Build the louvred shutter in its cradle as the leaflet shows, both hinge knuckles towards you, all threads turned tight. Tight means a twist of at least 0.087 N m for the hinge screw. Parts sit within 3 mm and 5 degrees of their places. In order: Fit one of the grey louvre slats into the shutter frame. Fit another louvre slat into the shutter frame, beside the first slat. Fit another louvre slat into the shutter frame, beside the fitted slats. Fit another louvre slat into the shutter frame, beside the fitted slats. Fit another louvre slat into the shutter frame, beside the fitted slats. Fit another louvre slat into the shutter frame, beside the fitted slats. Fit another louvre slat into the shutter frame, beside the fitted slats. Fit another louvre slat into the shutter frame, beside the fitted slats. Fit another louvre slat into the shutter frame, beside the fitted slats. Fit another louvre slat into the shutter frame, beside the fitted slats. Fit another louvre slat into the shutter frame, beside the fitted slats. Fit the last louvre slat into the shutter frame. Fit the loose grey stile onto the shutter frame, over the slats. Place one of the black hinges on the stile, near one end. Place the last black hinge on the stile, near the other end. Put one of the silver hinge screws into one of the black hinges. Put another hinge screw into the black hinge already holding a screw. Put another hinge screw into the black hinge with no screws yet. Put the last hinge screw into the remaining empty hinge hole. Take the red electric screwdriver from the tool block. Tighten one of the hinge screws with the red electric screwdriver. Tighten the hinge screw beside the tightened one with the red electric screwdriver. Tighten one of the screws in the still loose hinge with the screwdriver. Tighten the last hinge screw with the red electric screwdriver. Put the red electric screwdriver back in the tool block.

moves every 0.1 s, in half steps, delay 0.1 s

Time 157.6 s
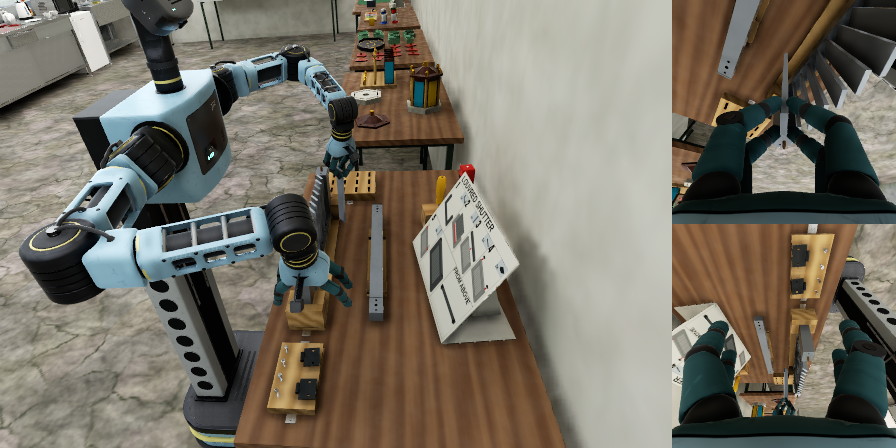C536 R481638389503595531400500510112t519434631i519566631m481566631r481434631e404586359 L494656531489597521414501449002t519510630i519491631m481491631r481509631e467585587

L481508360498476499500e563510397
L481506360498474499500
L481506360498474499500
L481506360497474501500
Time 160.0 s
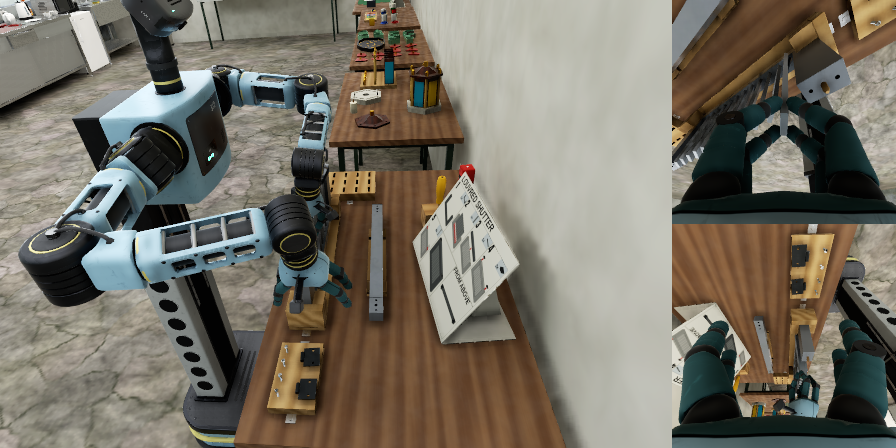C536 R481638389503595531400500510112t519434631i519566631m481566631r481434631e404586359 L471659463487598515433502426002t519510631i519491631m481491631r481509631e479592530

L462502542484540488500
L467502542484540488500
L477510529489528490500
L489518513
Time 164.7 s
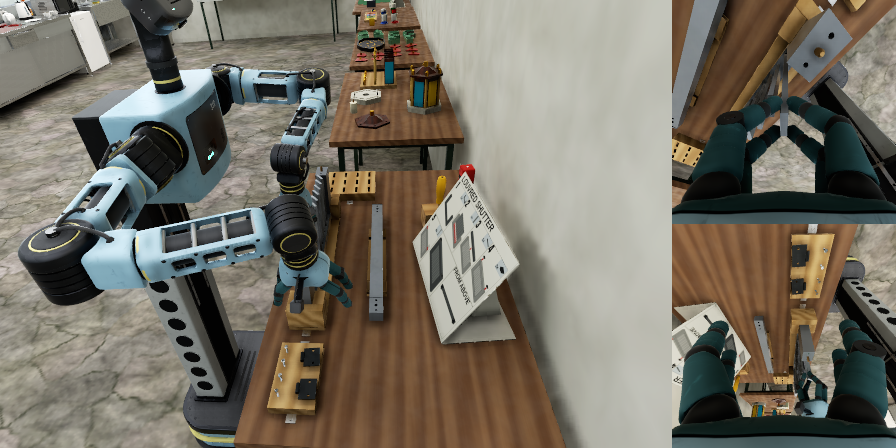C536 R481638389503595531400500510112t519434631i519566631m481566631r481434631e404586359 L466659468496600509418502443002t519510631i519491632m481491630r481509631e480590536

L529498467515464514500
L536498471513464511500
L541498480509466509500
L551498487505472504500
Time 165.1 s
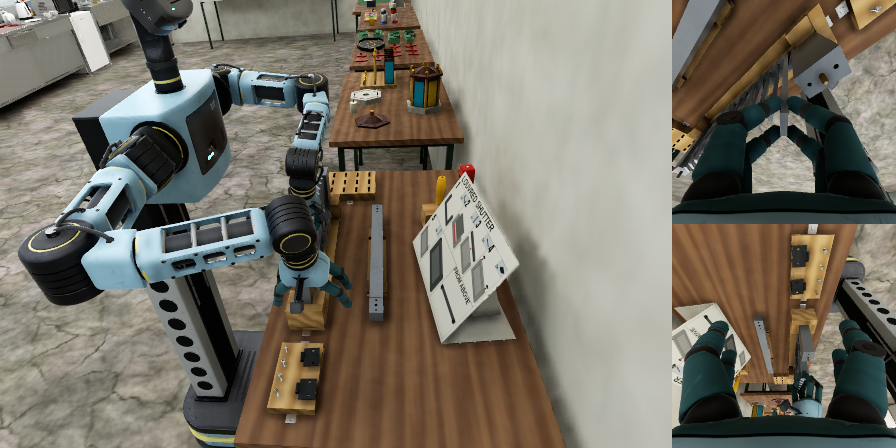C536 R481638389503595531400500510112t519434631i519566631m481566631r481434631e404586359 L471659463487598516430502429002t519510631i519491632m481491630r481509631e479592530

L558498495502478501500
L564500495
L562500496499494497500t500490495i500518490m500514493r500486493
L541500498t500489495i500520489m500516492r500484492
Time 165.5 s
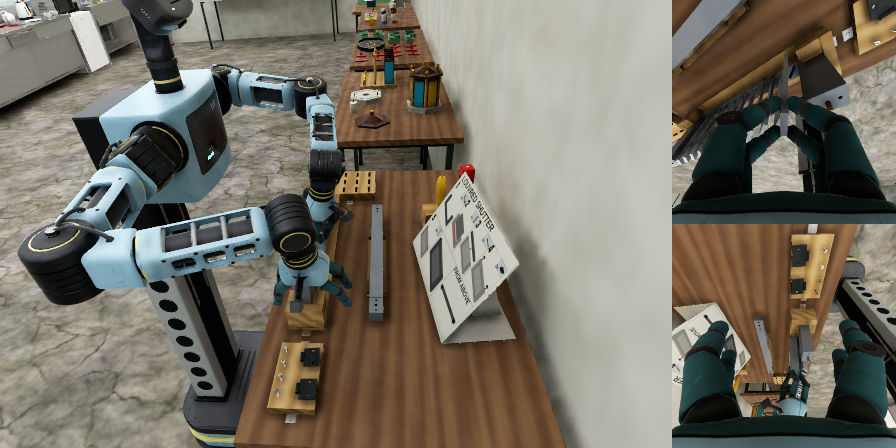C536 R481638389503595531400500510112t519434631i519566631m481566631r481434631e404586359 L482659461483597516441503419002t519510631i519491632m481491630r481509631e478593526

L520498501t500487494i500522488m500518491r500482491
Lt500489496i500519491m500515493r500485493
Lt500491497i500516493m500512495r500488495
hold
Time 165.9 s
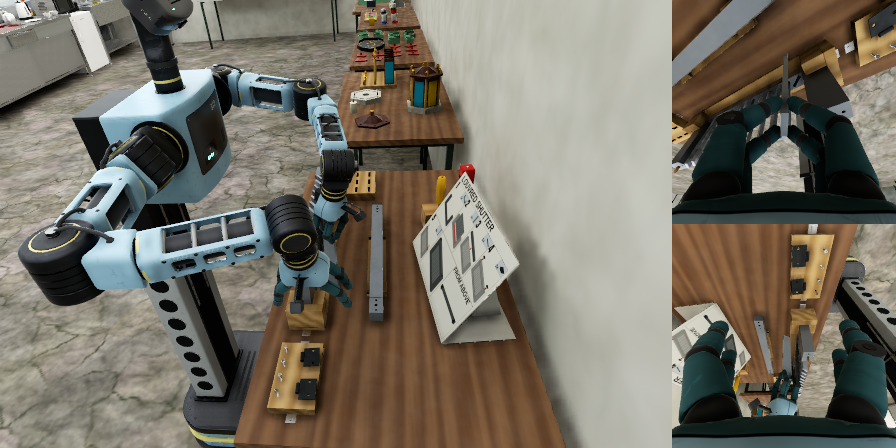C536 R481638389503595531400500510112t519434631i519566631m481566631r481434631e404586359 L486659460483597515442503419002t519510631i519492631m481491630r481509631e478593526

L495498502i500516492r500487494
L480500506498498499500e503494508
L461498508e505492513
L447498512498496499500
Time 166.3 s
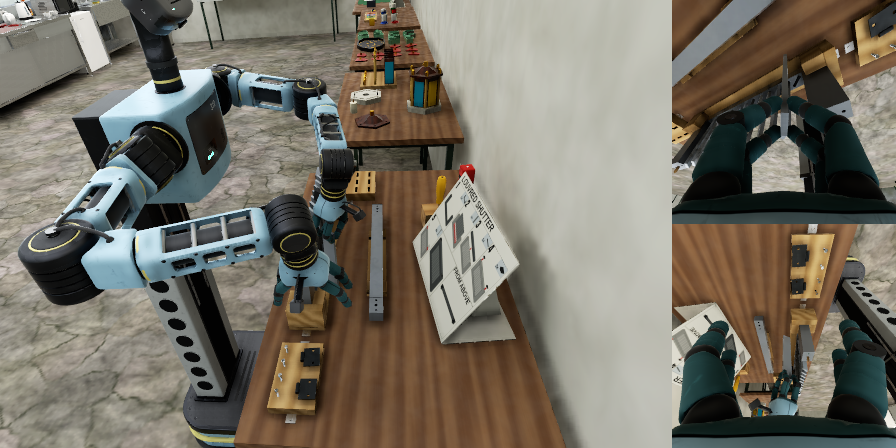C536 R481638389503595531400500510112t519434631i519566631m481566631r481434631e404586359 L486659460483597515442503419002t519510631i519491632m481491630r481510631e478592526

L441498512498498499500
L441500512498506499500
L444500511498514499500
L450500516496524498500
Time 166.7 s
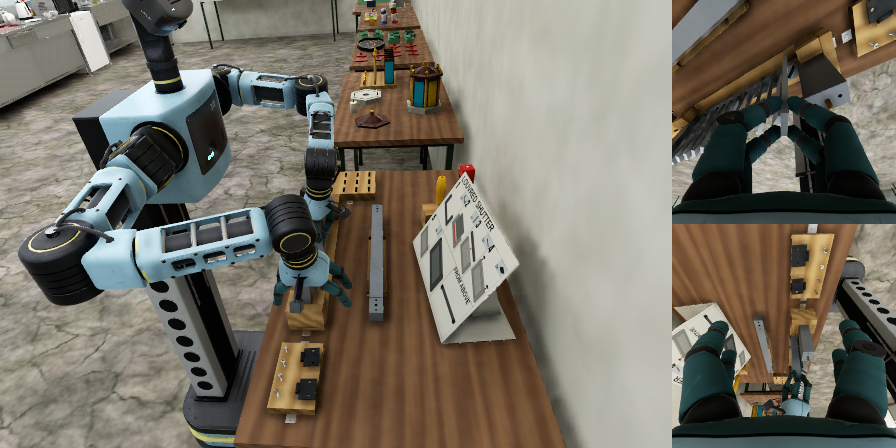C536 R481638389503595531400500510112t519434631i519566631m481566631r481434631e404586359 L476659462484598514442502418002t519510631i519491632m481491630r481510631e479592530

L456500521493528497500
L462500528490534493500
L466500535487534489500
L468502538486536489500
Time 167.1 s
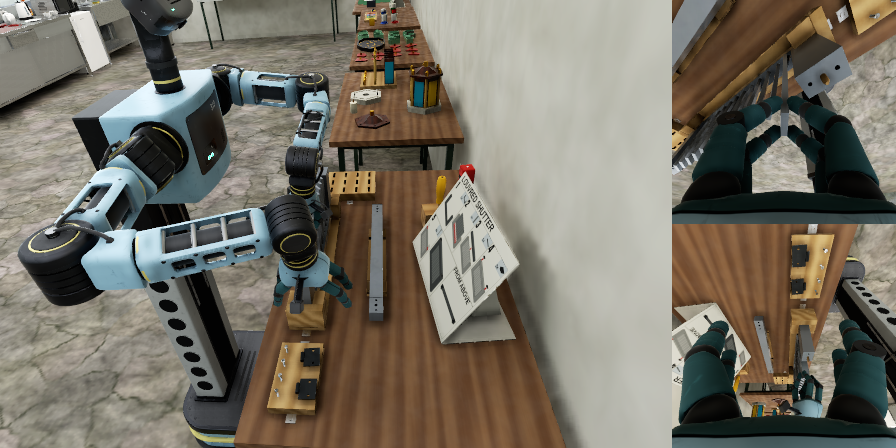C536 R481638389503595531400500510112t519434631i519566631m481566631r481434631e404586359 L469659465489599512430501428002t519510631i519491632m481491630r481510631e480591533

L471504537486534489500e505486540
L480512524490524493500
L490518511
hold
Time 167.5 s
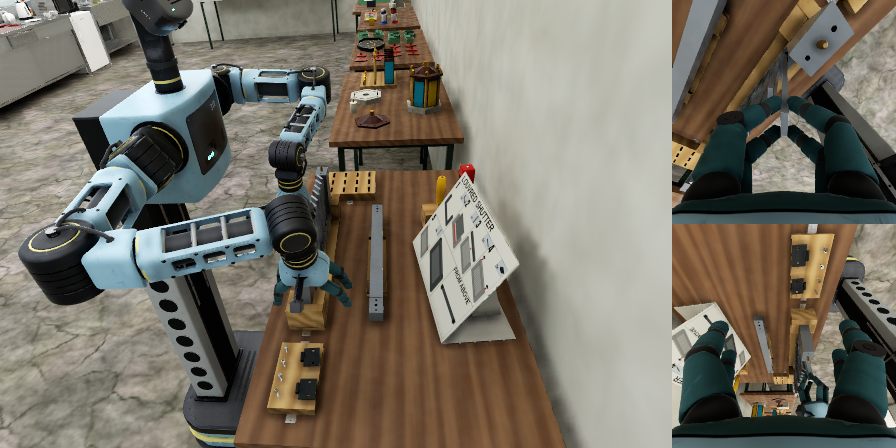C536 R481638389503595531400500510112t519434631i519566631m481566631r481434631e404586359 L465660470498600505418501443002t519510631i519491632m481491630r481510631e481589541

L500508500
L499502502
hold
hold
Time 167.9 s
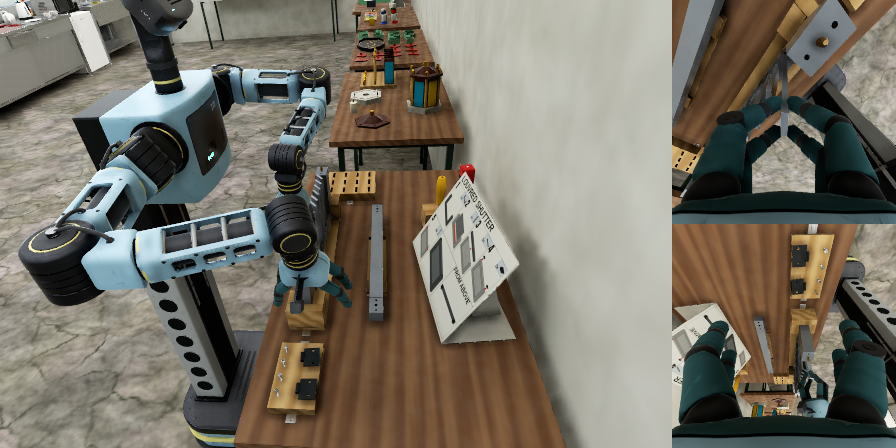C536 R481638389503595531400500510112t519434631i519566631m481566631r481434631e404586359 L464662470497600505417501444002t519510631i519491632m481491630r481510631e481590541

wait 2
L500502500
L502504496
L502508496
L501510498
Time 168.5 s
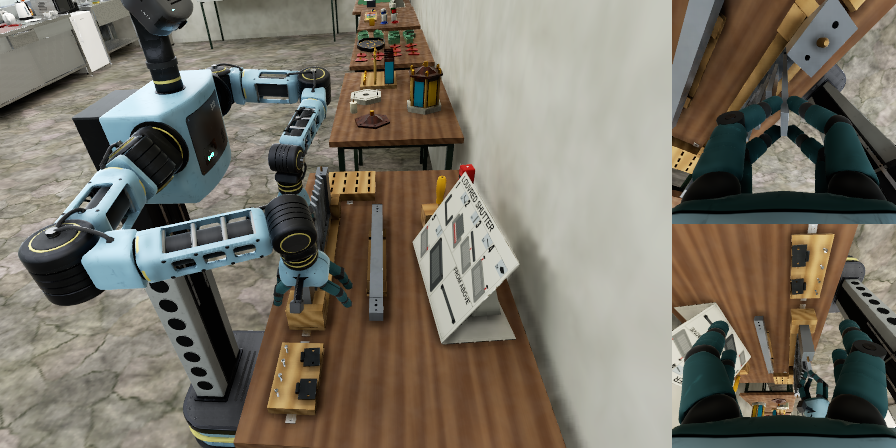C536 R481638389503595531400500510112t519434631i519566631m481566631r481434631e404586359 L465662470497600505417501444002t519510631i519491632m481491630r481510631e481590540

L499508502
hold
hold
hold
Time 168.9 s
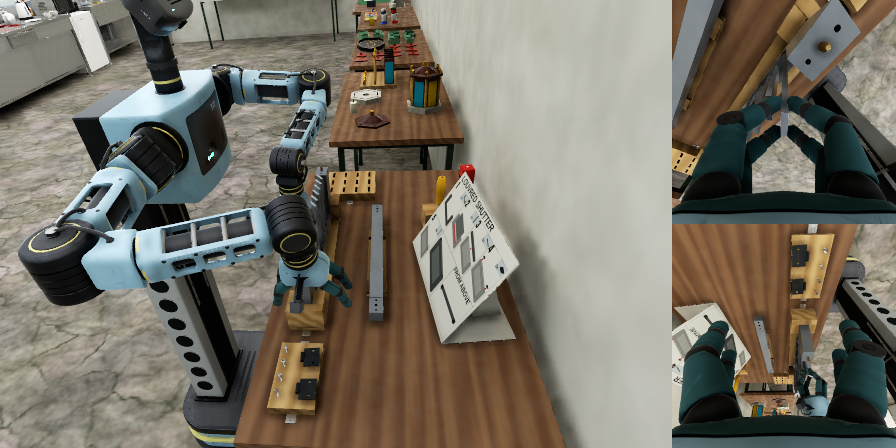C536 R481638389503595531400500510112t519434631i519566631m481566631r481434631e404586359 L465664469497600505417501444002t519510631i519491632m481491630r481510631e481591540

L497500501
L497502501
L497504501
L496506503
L495508506t499490496i501517492m501512495r501488495
L493508510
